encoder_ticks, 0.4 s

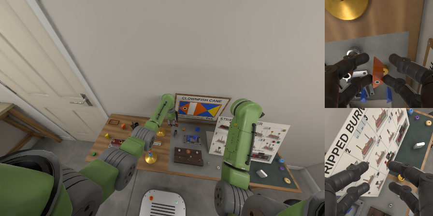R joints 12 -37 96 63 108 129 -92, 465 -385 301, 20 -46 -86, -92 -40 1, 28, tips 18 -23 147, 18 22 146, -18 23 146, -18 -23 146. L joints -16 39 12 42 51 -110 -138, 616 -24 94, -4 -26 -96, 99 -17 1, 29, tips 18 22 147, 18 -22 147, -18 -15 145, -18 14 145. Torso joints 835. Base. Camera 113 9 830, 66 8 -75, 13 -99 0
2183,1632,3144,2768,3279,3520,996,28,18,-23,147,18,22,146,-18,23,146,-18,-23,146,1866,2488,2182,2525,2623,800,475,29,18,22,147,18,-22,147,-18,-15,145,-18,14,145,835,0,0,2048

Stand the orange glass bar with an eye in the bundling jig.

2183,1632,3144,2769,3280,3520,996,29,18,-23,147,18,22,146,-18,23,147,-18,-23,146,1838,2333,2347,2647,2659,704,817,29,18,22,147,18,-23,147,-18,-9,142,-18,8,143,835,0,0,2048
